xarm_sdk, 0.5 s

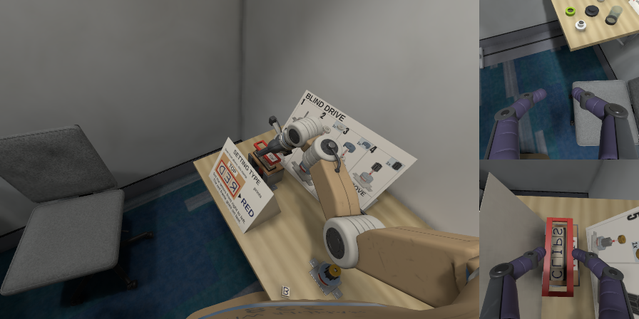R 561 -249 146, 54 13 -83, 25 -97 1, 37, tips 0 -27 146, 0 26 146. L 390 744 245, -1 61 -79, 100 1 -1, 37, tips 0 27 146, 0 -27 146. Base. Head -15 49. Camera 92 -18 695, 63 -17 -76, -26 -97 0
right.set_servo_cartesian([561.3, -249.1, 146.4, 179.3, -33.8, 14.6])
right.set_gripper_position(251)
right.move_thumb(0.0, -27.5, 145.6)
right.move_index(0.0, 26.4, 145.9)
left.set_servo_cartesian([389.6, 744.2, 245.4, -179.4, -37.8, 89.9])
left.set_gripper_position(249)
left.move_thumb(0.0, 26.9, 145.6)
left.move_index(0.0, -26.6, 146.2)
base.move(0.0, 0.0, 0.0)
head.move(-15.0, 49.1)

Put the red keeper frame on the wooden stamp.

right.set_servo_cartesian([566.6, -246.5, 128.7, 180.1, -33.7, 14.4])
right.set_gripper_position(151)
right.move_thumb(0.0, -23.2, 144.4)
right.move_index(0.0, 19.6, 144.1)
left.set_servo_cartesian([388.8, 744.1, 246.0, -179.4, -37.8, 90.0])
left.set_gripper_position(247)
left.move_thumb(0.0, 26.3, 145.6)
left.move_index(0.0, -26.5, 146.2)
